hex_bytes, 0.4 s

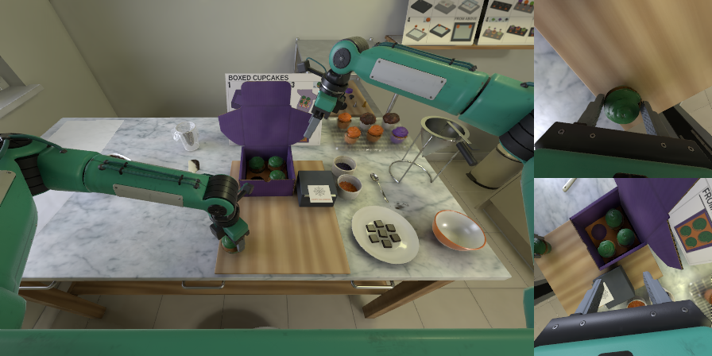R 133 375 545, -26 96 6, 32 2 95, 68. L -100 579 281, 0 100 -1, 72 -1 -70, 63. Base. Head 0 48. Camera 633, 0 74 67, 100 0 0

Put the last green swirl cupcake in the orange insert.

801AF269B8AC8E451F6238028118017FB7FB80773C800800800800800
